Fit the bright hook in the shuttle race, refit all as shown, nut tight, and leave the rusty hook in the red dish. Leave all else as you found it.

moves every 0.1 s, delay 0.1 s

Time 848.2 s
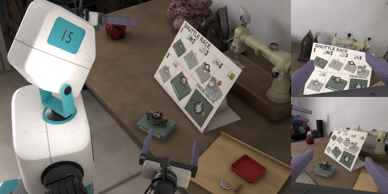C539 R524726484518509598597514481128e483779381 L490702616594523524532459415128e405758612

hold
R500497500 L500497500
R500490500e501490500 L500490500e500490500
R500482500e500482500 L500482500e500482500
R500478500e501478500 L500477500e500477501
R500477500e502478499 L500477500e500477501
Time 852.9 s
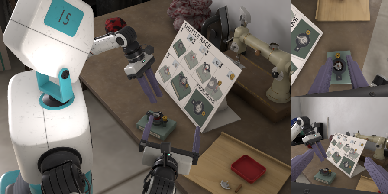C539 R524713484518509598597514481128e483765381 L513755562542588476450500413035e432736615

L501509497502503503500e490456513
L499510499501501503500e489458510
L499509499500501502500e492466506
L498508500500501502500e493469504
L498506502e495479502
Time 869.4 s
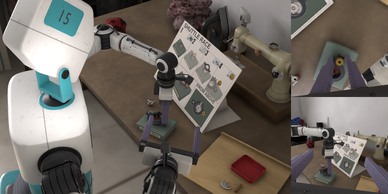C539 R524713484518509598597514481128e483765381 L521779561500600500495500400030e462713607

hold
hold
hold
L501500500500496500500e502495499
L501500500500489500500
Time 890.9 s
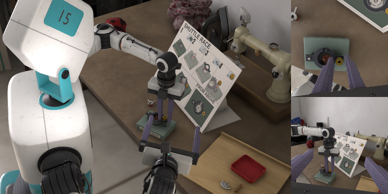C539 R524713484518509598597514481128e483765381 L521778561500600500588500452027e462712607

L500500500500553500500e499498501
L500500500500553500500
L500500500500554500500
L500500500500554500500
L500500500500550500500e499499501
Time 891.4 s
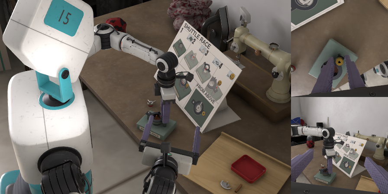C539 R524713484518509598597514481128e482765381 L521778561500600500504500400027e462712607

L500500500499531500500
hold
L500500500500501500500
hold
L500500500500500500473
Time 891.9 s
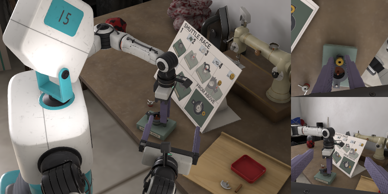C539 R524713484518509598597514481128e483765381 L521778561500600499467499406027e462712607

hold
hold
hold
hold
hold
L500500500501499500500
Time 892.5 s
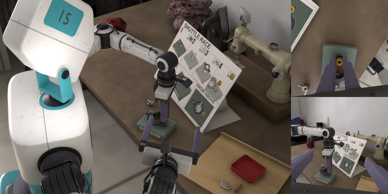C539 R524713484518509598597514481128e483765381 L521778561500600499467499406016e462712607

L500500500501493500500
L500500500501484500500
L500500500500468500500
L500500500500453500500e501497500
L500500500500447500500
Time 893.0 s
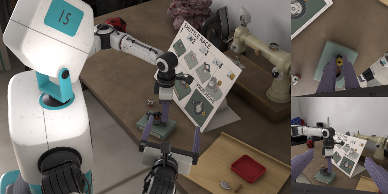C539 R524713484518509598597514481128e483765381 L521778561500600500504500400016e462713607

L500500500500446500500
L500500500500446500500
L500500500500447500500
L500500500500447500500e501497500
L500500499500446500500
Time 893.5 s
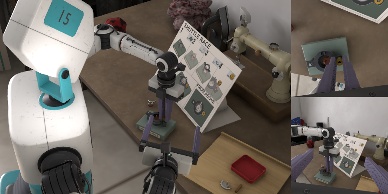C539 R524713484518509598597514481128e483765381 L521778561500600500587500451016e462713607

L500500499500446500500
L500500499500446500500
L500500499500446500500
L500500499500446500500e501497500
L500500499500446500500
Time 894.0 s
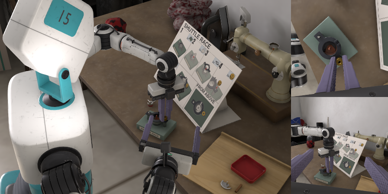C539 R524713484518509598597514481128e483765381 L521778561500600500586500550016e462713607

L500500499500447500500
L500500500500447500500
L500500500500446500500e499499501
L500500500500446500500
L500500500500446500500
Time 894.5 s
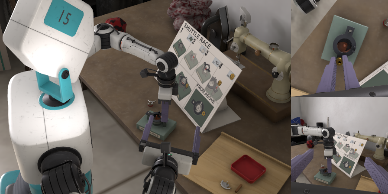C539 R524713484518509598597514481128e483765381 L521778561500600500501500600016e462712607

L500500500500446500500
L500500500500446500500e501497500
L500500500500446500500
L500500500500446500500
L500500500500446500500
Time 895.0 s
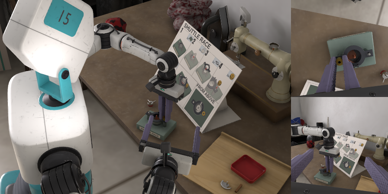C539 R524713484518509598597514481128e483765381 L521778561500600500415500552016e462712607

L500500500500446500500
L500500500500447500500e501497500
L500500500500450500500
L500501500500469500500
L500501500500490500500
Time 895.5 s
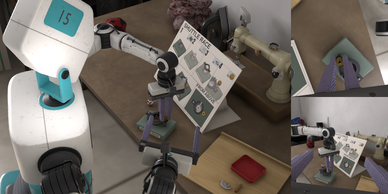C539 R524713484518509598597514481128e483765381 L521778561500600500408500460016e462712607

hold
hold
L500501500500500500511
hold
hold
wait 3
